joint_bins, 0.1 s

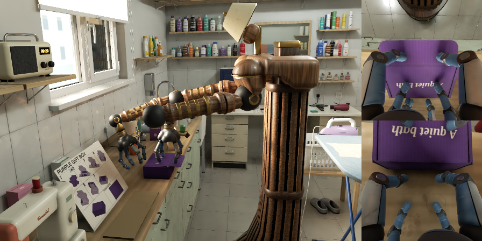R joints 6 79 -98 44 107 -94 -10, 741 -2 932, -43 6 -90, 62 74 -25, 100, tips 0 -59 179, 60 0 179, 0 60 179, -60 0 179. L joints 28 84 -102 119 76 -82 49, 533 8 974, 4 -1 -100, -72 69 -3, 109, tips 0 64 178, 65 0 178, 0 -64 179, -65 0 178. Torso joints 399. Base. Camera 125 1763 1631, 18 -96 -23, -98 -18 -3

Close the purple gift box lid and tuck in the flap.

128 128 128 128 128 128 128 130 128 128 128 128 128 128 128 128 128 128 128 128 128 128 128 128 128 128 128 143 128 128 128 128 128 128 128 128 128 128 128 128 128 128 128 128
